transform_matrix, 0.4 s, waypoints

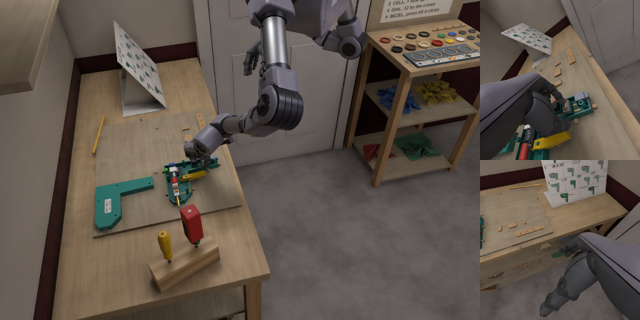R 222 -64 1049, -37 44 -82, 92 6 -39, 96, tips 15 -12 123, 26 105 124, 5 106 125, -16 106 122, -40 102 103. L 209 384 916, 5 -5 -100, -86 51 -6, 17, tips 15 -25 124, 23 -71 127, 5 -44 74, -11 -40 66, -27 -38 59. Base. Camera -431 1170 1846, 39 -62 -68, -87 -50 -4
right matrix: 0.121 0.921 -0.371 0.222 0.898 0.058 0.435 -0.064 0.422 -0.386 -0.820 1.049; gripper: 0.096; thumb: 0.015 -0.012 0.123; index: 0.026 0.105 0.124; middle: 0.005 0.106 0.125; ring: -0.016 0.106 0.122; little: -0.040 0.102 0.103
left matrix: -0.513 -0.857 0.046 0.209 -0.858 0.511 -0.049 0.384 0.019 -0.064 -0.998 0.916; gripper: 0.017; thumb: 0.015 -0.025 0.124; index: 0.023 -0.071 0.127; middle: 0.005 -0.044 0.074; ring: -0.011 -0.040 0.066; little: -0.027 -0.038 0.059
base: 0.000 0.000 0.000

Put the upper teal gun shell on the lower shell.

right matrix: 0.120 0.921 -0.371 0.222 0.899 0.058 0.435 -0.064 0.422 -0.385 -0.821 1.049
left matrix: -0.511 -0.859 0.030 0.208 -0.860 0.510 -0.034 0.385 0.014 -0.043 -0.999 0.930; gripper: 0.015; thumb: 0.014 -0.025 0.124; index: 0.023 -0.068 0.126; middle: 0.005 -0.043 0.074; ring: -0.011 -0.040 0.065
